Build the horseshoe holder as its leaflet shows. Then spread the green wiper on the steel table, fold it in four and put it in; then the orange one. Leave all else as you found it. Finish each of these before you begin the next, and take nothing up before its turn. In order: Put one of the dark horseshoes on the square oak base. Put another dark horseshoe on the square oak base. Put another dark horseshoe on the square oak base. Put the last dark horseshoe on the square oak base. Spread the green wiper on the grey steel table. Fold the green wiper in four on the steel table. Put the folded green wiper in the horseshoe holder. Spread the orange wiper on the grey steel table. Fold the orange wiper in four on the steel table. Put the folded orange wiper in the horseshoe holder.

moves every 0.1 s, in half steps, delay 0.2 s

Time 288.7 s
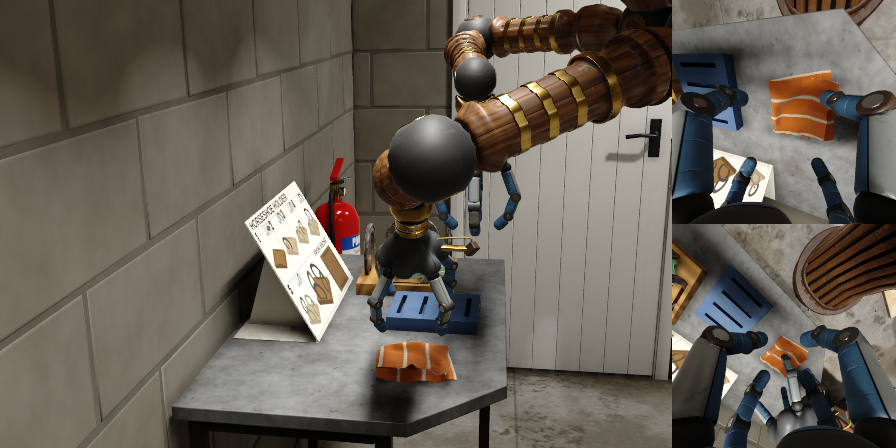C515 R567606633503600502479502402070t500455679i544500679m500545679r455500679e586520732 L535643611506595531556522420137t500579679i579500679m500422679r421500678e529548489

L500464458494514508500
L498448437493520511500e498438463
L499438424491524511500e500420456
L499434418490526514500e504412456
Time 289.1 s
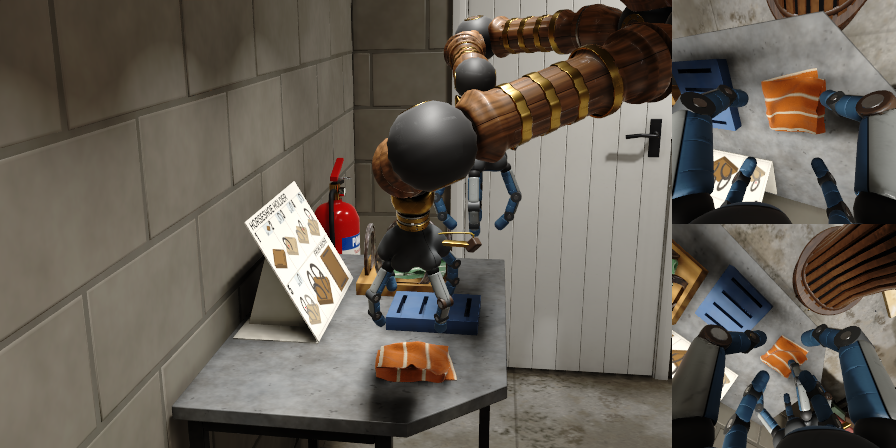C515 R567607633503600502479502402075t500453679i547500679m500547679r453500679e586520732 L534638605504596528549522415137t500579679i579500679m500422679r421500678e529543486

R499500498 L503436421489526512500
R486516496499508504500 L505454446492520507500
R471532495498518507500 L502474470495512504500
R453550493498528511500 L502484480496510501500
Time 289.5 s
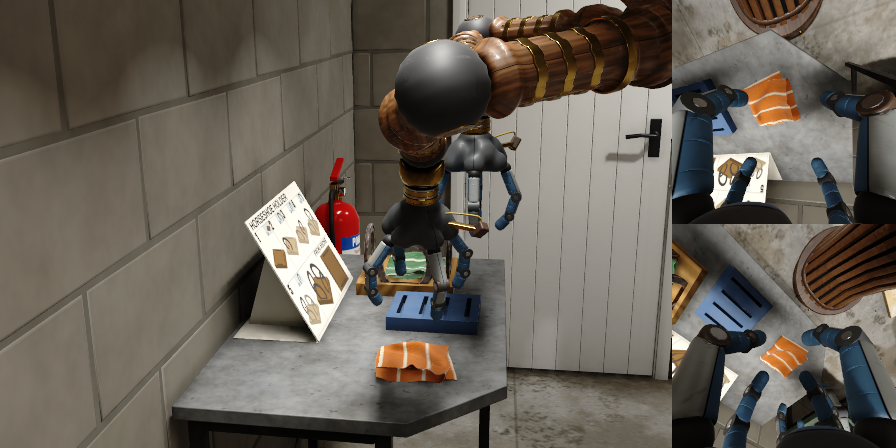C515 R567607633502600502478502402076t500452679i547500679m500548679r453500679e586520732 L534624588499598521530520407137t500579679i579500679m500422679r421500678e530525475

R442564490497534516500 L504484482496510501500
R439568489497536516500 L506478475497512503500
R439568487497536516500 L508472468497514503500
R439568487497536516500e492560477 L507470464495514504500
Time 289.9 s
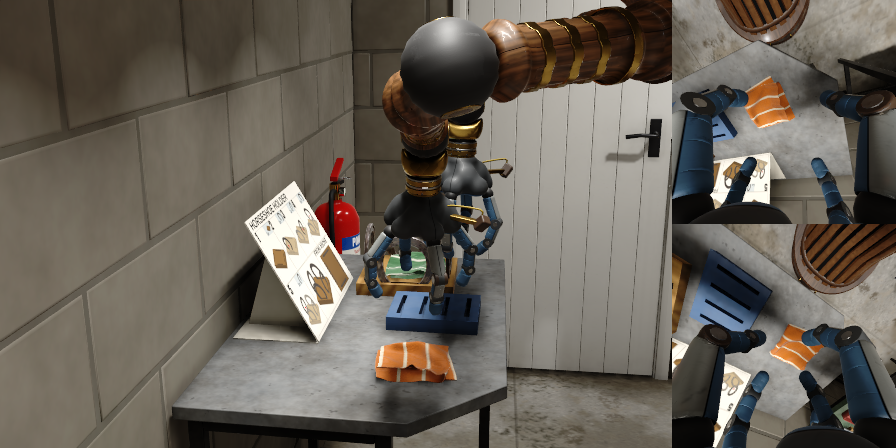C515 R555619631494600500457498410076t500452679i547500679m500548679r452500679e585530730 L534621583499598518521518404137t500579679i579500679m500422679r421500678e532519472

R437568488498536518500e493560475 L507472464495516504500e514458485
R437568488496536518500e497564473 L507472466497516503500e514458480
R439568489496534518500 L507472466497516503500
R448570490497530516500 L507470464495514504500
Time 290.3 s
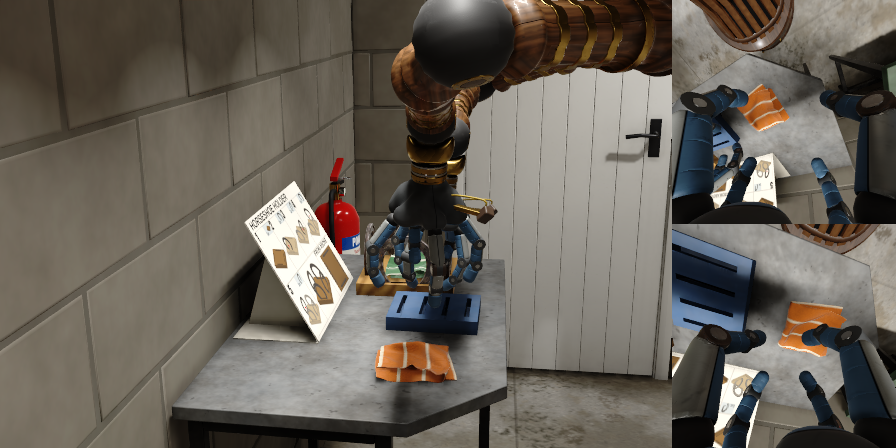C515 R540635628483599501435490425076t500452679i547500679m500548679r452500679e583544725 L535614575498599516509516402137t500579679i579500679m500422679r421500678e535511467

R459574493498526511500 L507470466495514504500
R477574495498514507500e504550475 L507470466495516504500
R493570498499504504500e504536482 L507472466497516503500
R500560500e506530487 L507472466497516503500
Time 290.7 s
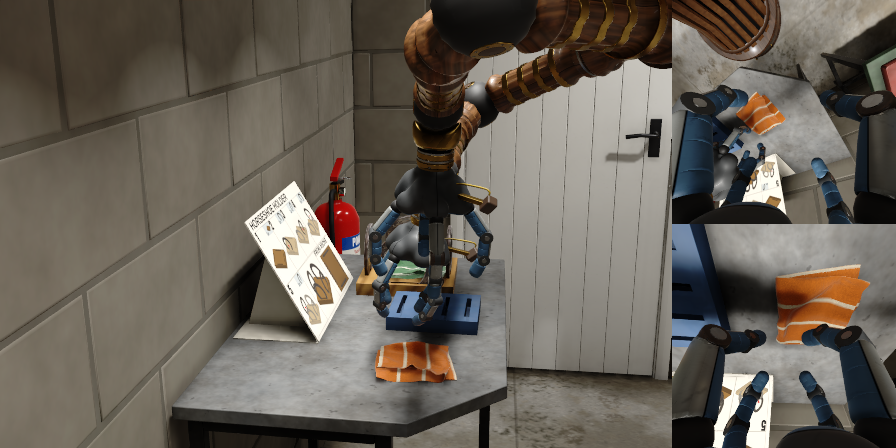C515 R529651626476597504421483441076t500452679i547500679m500548679r452500679e583558719 L536608567496599513497513401137t500579679i579500679m500422679r421500678e539502461

R503552501e507526489 L508472468495514504500
R503540501 L508476474496512501500
R503528501 L504482482496510501500
R503518501 L503486484498508501500
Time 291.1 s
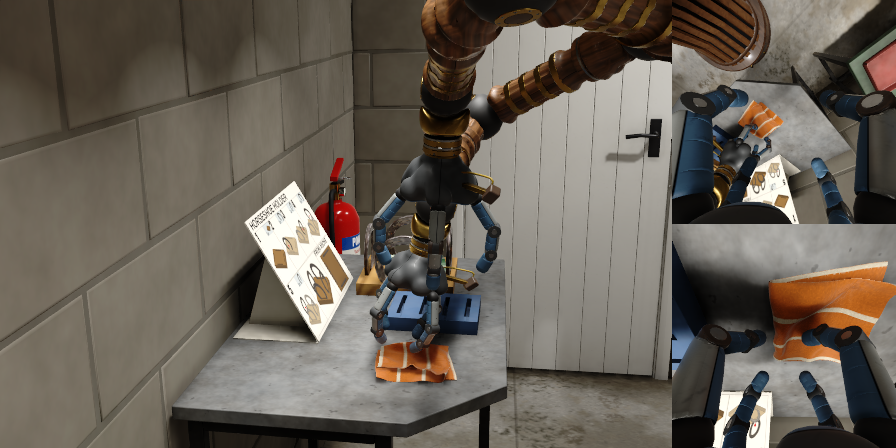C515 R529664626475597504421482441076t500452679i547500679m500548679r452500679e585565716 L538602559495599511485510402137t500579679i579500679m500422679r421500678e545494456

R503512501 L506486485499506503500
R503506501 L505490490499504503500
Ri502500501
L501500502
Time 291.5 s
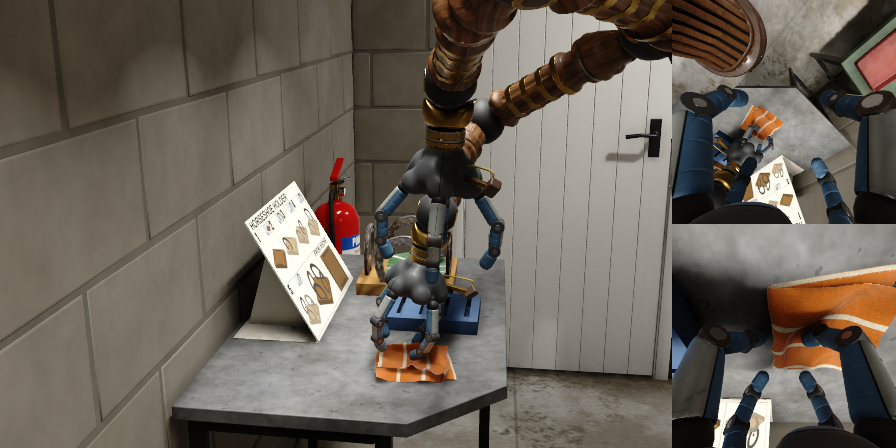C515 R529668626475597504421482441075t500453679i546500678m500548679r452500679e586567715 L538599556494599510479509403137t500579679i579500679m500422679r421500678e549490453

Rt500499500i503499501
hold
Ri503499502
Ri504499502
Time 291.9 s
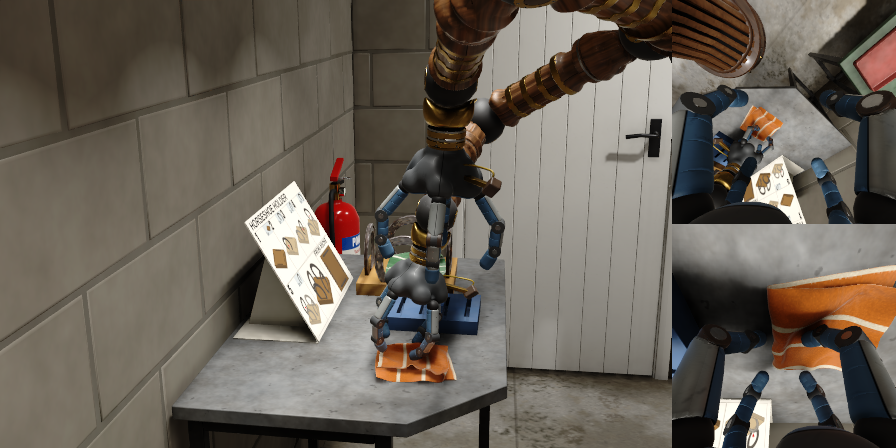C515 R529668626475597504421482441075t500453679i546501678m500548679r452500679e586567715 L538599555495599510479508403137t500579679i579500679m500422679r421500678e549490453

L503498503
hold
Ri505499502
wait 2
R504506501t500504500i497499501m500495500r505500500
R508506499i497500501
R509508501t500504500i497500501r505500500
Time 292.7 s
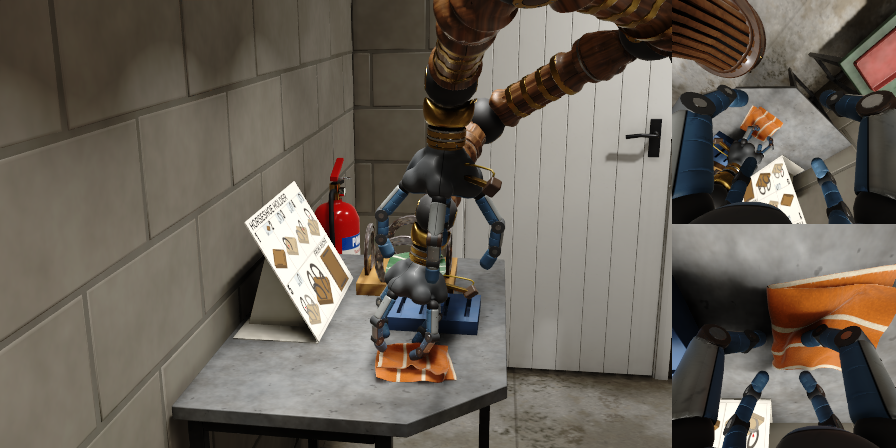C515 R529668626475597503421482441075t500453679i546500678m500548679r452500679e586567715 L538599556495599510479508403137t500579679i579500679m500422679r421500678e549490453

R507506502t500504501i497499501m500495500r505500500
R507506502t500503501i497498501m500495500r505500500
R506506500t500503501i497498501r505500500
R506506500t500504500i497498501m500495500r505500500
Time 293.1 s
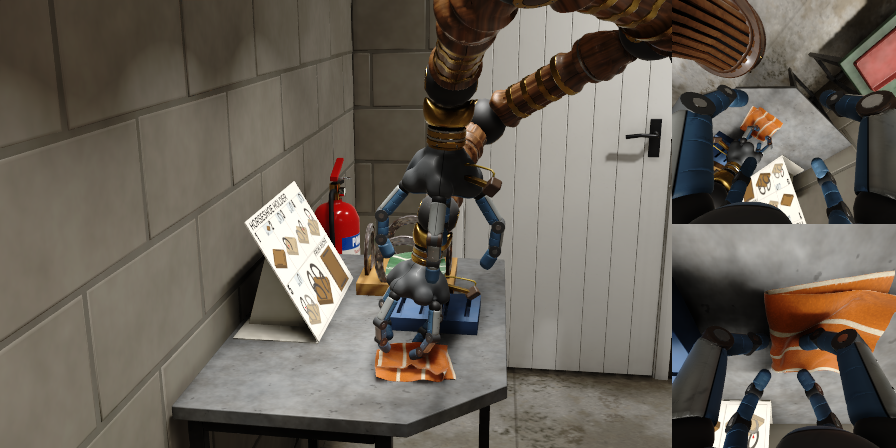C515 R530668626475597504421482441064t500459678i540502678m500542679r458500679e586568715 L538599556495599510479508403137t500579679i579500679m500422679r421500678e549490453

R506506500t500504500i497498501m500495500r505500500
R506506500t500504501i497498501m500495500r505500500
Rt500503501i498498501m500495500r505500500
R506504500t500503501i498498501m500495500r505500500
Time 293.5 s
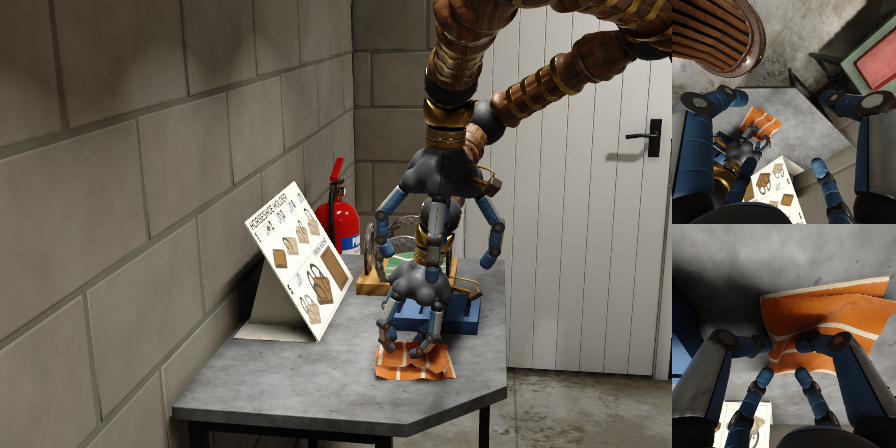C515 R531668626475597504421482441052t500465678i533502678m500537679r464500679e586568715 L538599556495599510479508403137t500579679i579500679m500422679r421500678e549490453

R506506500t500504500i498498501m500495500r505500500
R506506500t500504500i498499501m500495500r505500500
R506504500t500503501i498498502m500495500r505500500
R506504500t500503501i498498502m500495500r506500500
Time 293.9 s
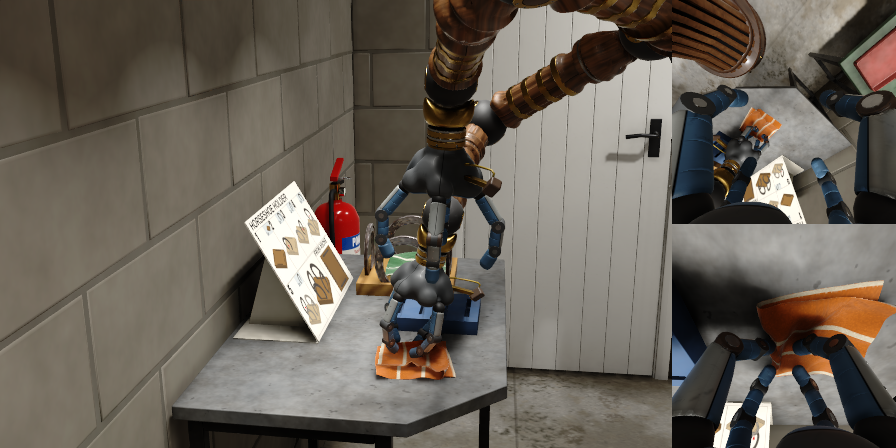C515 R532669626475597504421482441040t500471678i528502677m500531679r470500679e587569715 L538599556495599510479508403137t500579679i579500679m500422679r421500678e549490453

R507506502t500503501i498498501m500495500r506500500
R507506502t500504501i497498501m500495500r506500500
R506506500t500504501i497497501m500495500r506500500
R506506500t500505500i497497501m500494500r506500499
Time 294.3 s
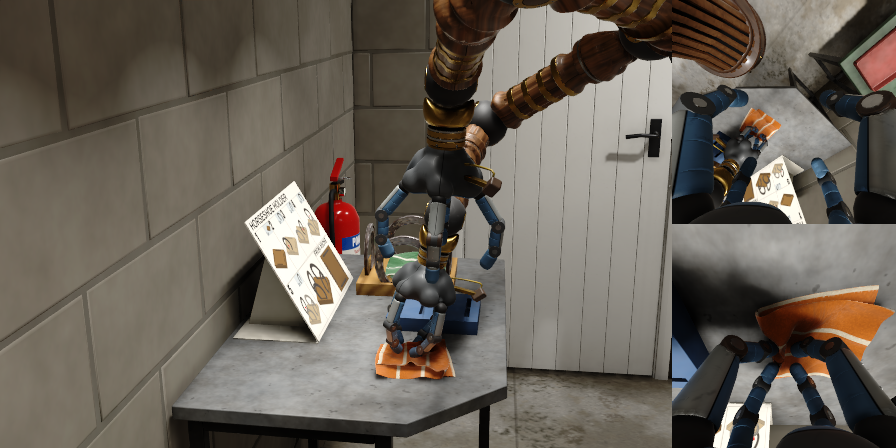C515 R533669625475597504421482441030t500476679i524503678m500525679r476500679e587569715 L538599556495599510479508403137t500579679i579500679m500422679r421500678e549490453

R506506500t500505500i496497501m500494500r507500499
R506506500t500505500i497497501m500494500r506500499
R506506500t500505500i497497501m500494500r506500500
R508506499t500505500i496497501m500494500r506500500
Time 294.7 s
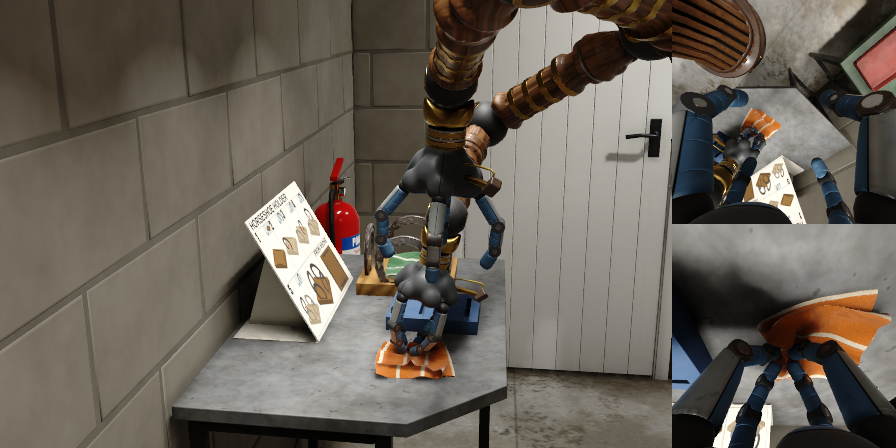C515 R533669625475597504421482441017t500482679i519503678m500519679r482500679e588569715 L538599556495599510479508403137t500579679i579500679m500422679r421500678e549490453

Rt500506500i501497501m500494500r507500499
R506508500t500500499i502496500m500493499r504499498
R506508500m500491499
R506508500m500489500
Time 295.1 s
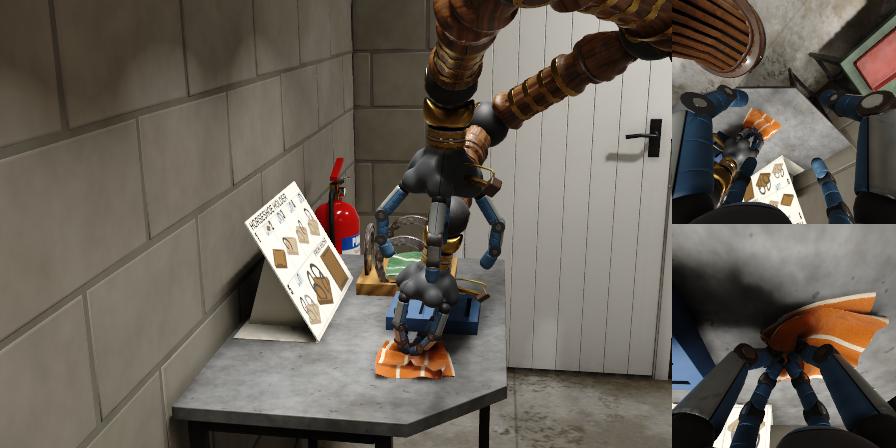C515 R534669625474597504421481441009t500486680i516504679m500515681r484501682e588569715 L538599556494599510479508403137t500579679i579500679m500422679r421500678e549490453

Rm500490499
Rt500504498i496496498m500491494r510500495
Rt500510495i488497494m500484487r518500490
Rt500516491i481498489m500476481r526500484
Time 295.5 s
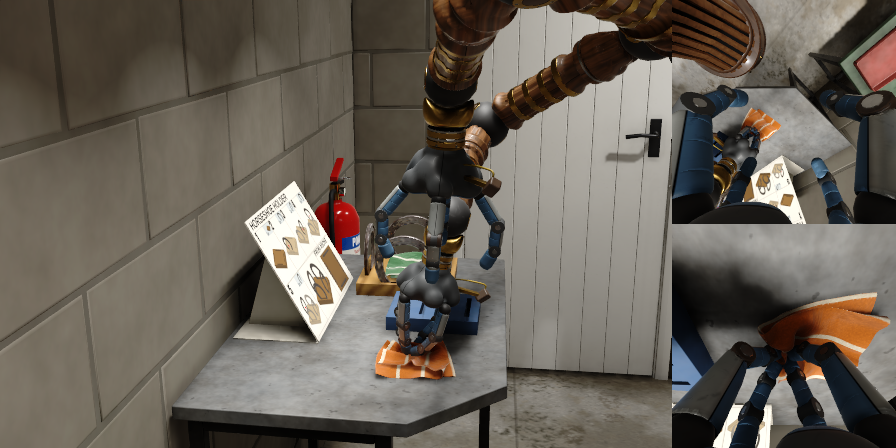C515 R534669625474596504422481441005t500484679i517503678m500509683r484500681e588570715 L538599556495599510479508403137t500579679i579500679m500422679r421500678e549490453

Rt500516491i481498489m498476482r526500484
hold
hold
hold
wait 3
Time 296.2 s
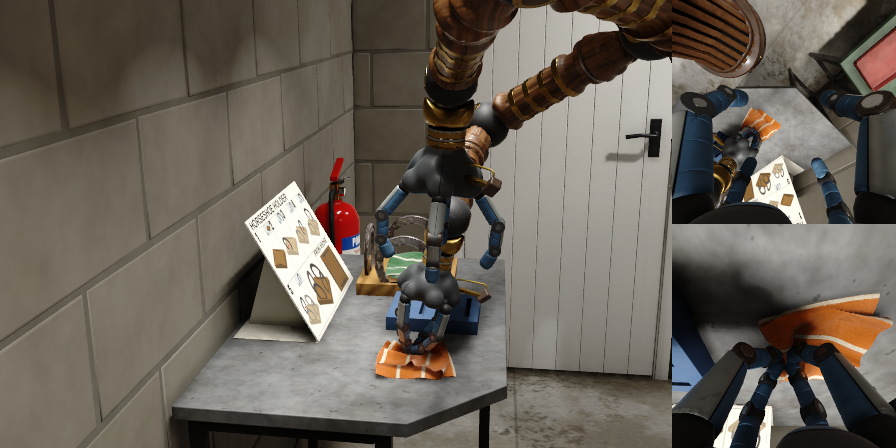C515 R535669625474597504421481441002t500486678i514502677m502508680r486501680e588570715 L538599556495599510479508403137t500579679i579500679m500422679r421500678e549490453

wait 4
R504492499e494492500
R504478499
R502456506499500498500t500512493i485498491m498479486r522499487
R502436512500500494500t500508496i492498496m498485491r515499492
R504418518498500488500t500507496i493498496m498486491r514499492e489450523
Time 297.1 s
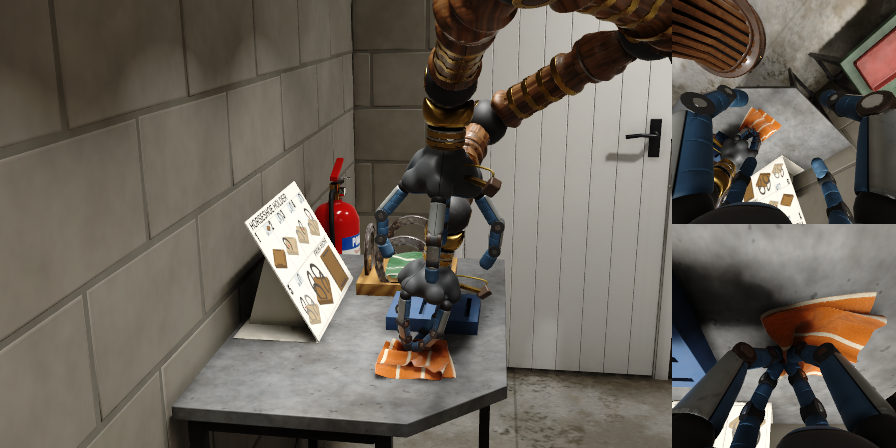C515 R535666625475597504421482441002t500486678i514502677m502508680r486501680e587568716 L538599556495599510479508403137t500579679i579500679m500422679r421500678e549490453

R504408524497500486500t500509496i490498495m498484490r516499491e491440529
R503402528497500484500t500510494i488498493m498482488r519499489e493436528
R504402530498502482500t500512494i485498492m498479487r521499488
R503404533498502482500t500513492i483498490m498477485r523498486
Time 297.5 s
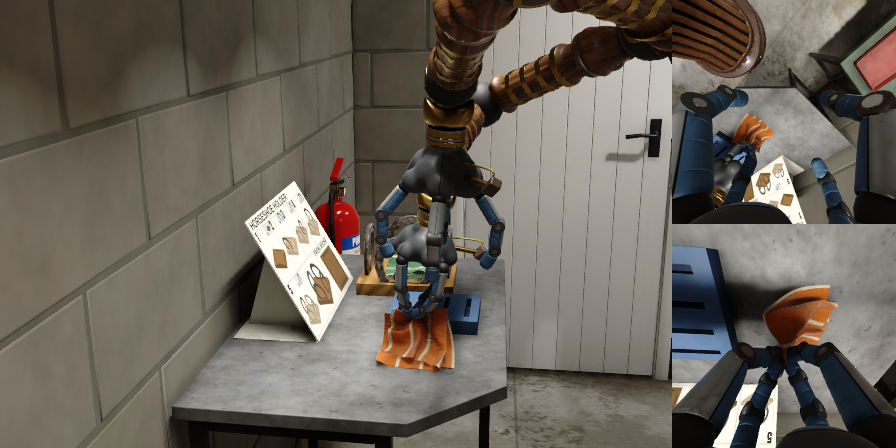C515 R536648630483598502420487441002t500486678i515502677m502508680r486501680e586558721 L538599556495599510479508403137t500579679i579500679m500422679r421500678e549490453

R502410542498500482500t500514491i482498489m498475483r525498484
R503422558497500484500e520446535
R504438575498502488500e536452543
R505458589e552464548
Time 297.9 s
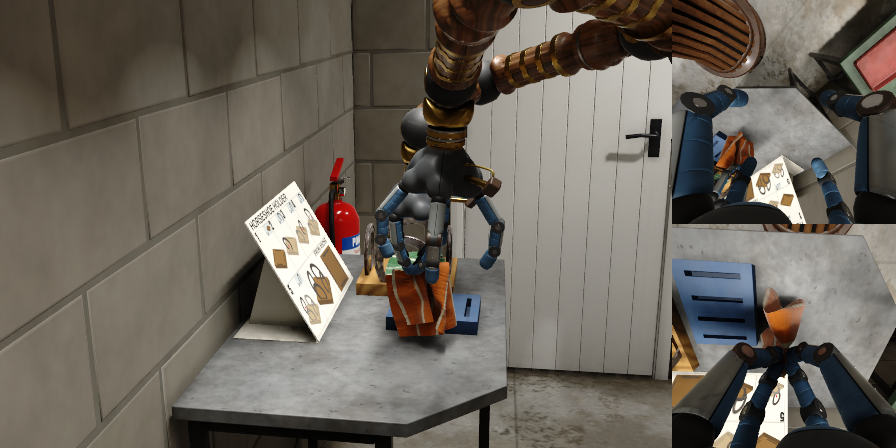C515 R536628638495600501419497442002t500487678i514502676m501508680r486502679e587546728 L538599556495599510479508403137t500579679i579500679m500422679r421500678e549490453

R504478598e562476546
R504492600499502498500t500512493i485498492m499478486r521499487e565480543
R504498600t500511494i487498493m499481488r519499489e564482538
R503500601t500509495i489498494m499483489r517499490e562484534
